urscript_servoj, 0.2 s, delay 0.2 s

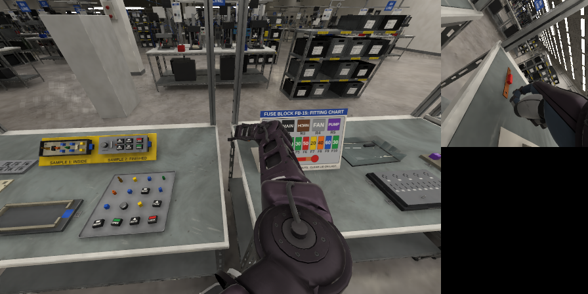R joints 77 64 -123 44 55 -44 75, 421 -690 28, -23 -29 -93, 46 -87 16, 0, tips 28 65 79, 23 88 104, 4 34 54, -8 32 49, -19 31 45. Torso joints 759. Base. Head -49 41. Camera 106 -67 588, 50 -56 -66, -75 -66 0
servoj([1.3357, 1.1187, -2.1394, 0.7739, 0.9681, -0.7621, 1.3058])
rq_move(255)
set_thumb([0.028, 0.065, 0.079])
set_index([0.023, 0.088, 0.104])
set_middle([0.004, 0.034, 0.054])
set_ring([-0.008, 0.032, 0.049])
set_little([-0.019, 0.031, 0.045])
set_torso([0.759])
set_base([0.000, 0.000, 0.0000])
set_head([-0.8491, 0.7190])

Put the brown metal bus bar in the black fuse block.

servoj([1.2368, 1.0343, -2.1097, 0.6112, 1.0584, -0.6986, 1.2487])
set_thumb([0.028, 0.065, 0.080])
set_index([0.025, 0.093, 0.102])
set_middle([0.005, 0.033, 0.053])
set_ring([-0.008, 0.031, 0.050])
set_base([0.000, 0.000, -0.0001])
